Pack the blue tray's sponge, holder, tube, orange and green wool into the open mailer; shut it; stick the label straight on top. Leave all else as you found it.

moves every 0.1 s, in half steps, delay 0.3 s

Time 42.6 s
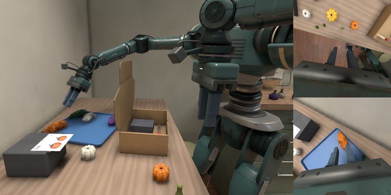C515 R417557426459581458429501570022e494491496 L535538340500600500492500600030e598477298

R498508497500500500533
R492518493
R486532488
R484540485
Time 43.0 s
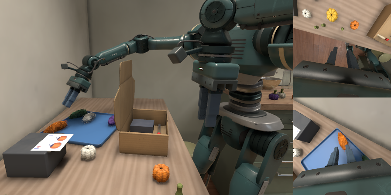C515 R417558426459581458429500570028e494492496 L535538340500600500492500600030e598477298

R481546481501500502500
R480548480
R484550482
R491544484
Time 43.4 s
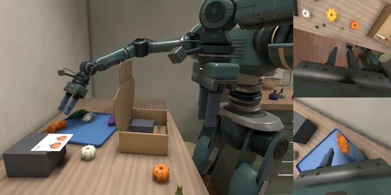C515 R413566422459581458429500570055e493499488 L535538340500600500492500600030e598477298

R502528486
R511512485
R513508488
R510512490
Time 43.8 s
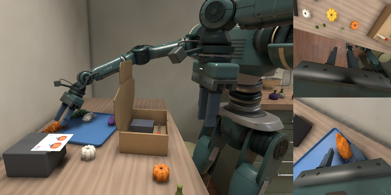C515 R412575418459581458429500570055e494506479 L535538340500600500492500600030e598477298

R504516495
R503516498
R500508500
hold
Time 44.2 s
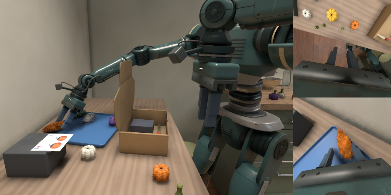C515 R414578416459581458429500570055e495507478 L535538340500600500492500600030e598477298

hold
R500502500500500500460
R500500500500500500460
R500500500500500500465
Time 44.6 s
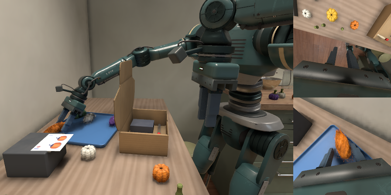C515 R414579416458581458429500570055e495508478 L535538340500600500492500600030e598477298

hold
hold
hold
R500498500
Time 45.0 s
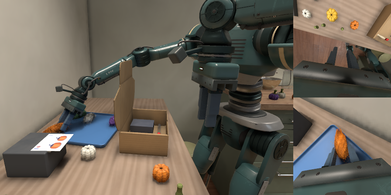C515 R414579416458581458429500570026e495508478 L535538340500600500492500600030e598477298

R500490500
R501478502
R506456505
R511436512
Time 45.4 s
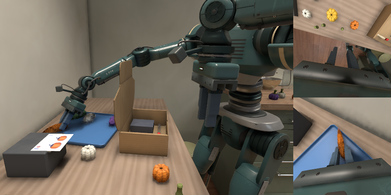C515 R414578416458581458429500570016e495507478 L535538340500600500492500600030e598477298

R520430520e493438555
R524434527e498434556
R523446525499500498500e504450549
R517464517e503476535
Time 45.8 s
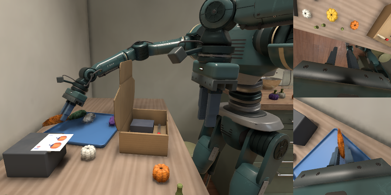C515 R416566419458581458429499570016e493497488 L535538340500600500492500600030e598477298

R508484507e501488514
R503496500e501496502
hold
hold
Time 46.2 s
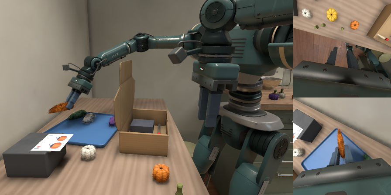C515 R420558423459581458429500570016e494489495 L535538340500600500492500600030e598477298

hold
hold
R511496512502504496500
R526490526505508494500
R546480546507516490500
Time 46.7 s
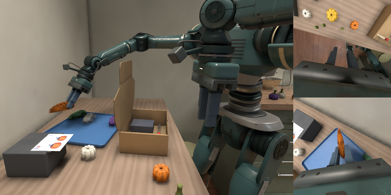C515 R420558423459581458429500570016e494489495 L535538340500600500492500600030e598477298

R563474563509522486500
R573472570511524482500
R577472575512526479500
R578470577512528479500
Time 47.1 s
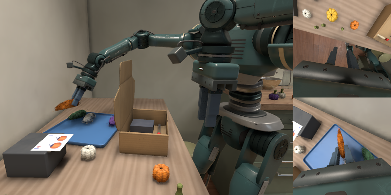C515 R428554430460585465436501577016e496481505 L535538340500600500492500600030e598477298

R581470577512528479500
R583470576512528479500e537476557
R583470576512526479500
R581470577511526477500e544506564
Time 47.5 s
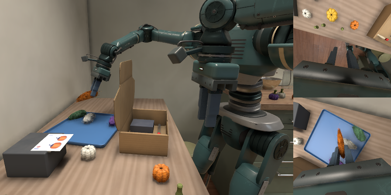C515 R445548447467593480453502588016e504474519 L535538340500600500492500600030e598477298

R581472577508528477500
R581472574505528476500
R581474564505528476500
R584486538504526478500
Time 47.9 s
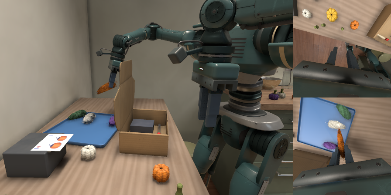C515 R462541464479598493472501596016e513474532 L535538340500600500492500600030e598476298

R587502508503526480500
R587518476503526483500
R589528452501522484500e481488481
R589532442501516487500
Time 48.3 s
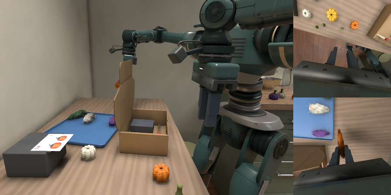C515 R481537475494600499492501600016e522477541 L535538340500600500492500600030e598476298

R589532442500512490500
R585534440
R575532436
R550528426499500506500e441480419
